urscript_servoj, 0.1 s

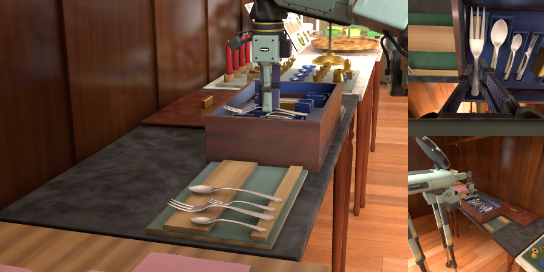R joints -98 109 65 125 60 98 -35, 522 168 914, 0 0 -100, 2 -100 0, 9. Torso joints 543. Base. Camera 265 1359 1197, 31 -91 -28, -95 -31 -2
servoj([-1.7111, 1.8993, 1.1352, 2.1860, 1.0510, 1.7150, -0.6063])
rq_move(237)
set_torso([0.543])
set_base([0.000, 0.000, 0.0000])

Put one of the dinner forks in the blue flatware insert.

servoj([-1.7065, 1.8666, 1.1581, 2.2197, 1.0819, 1.6989, -0.6285])
rq_move(255)
set_torso([0.545])
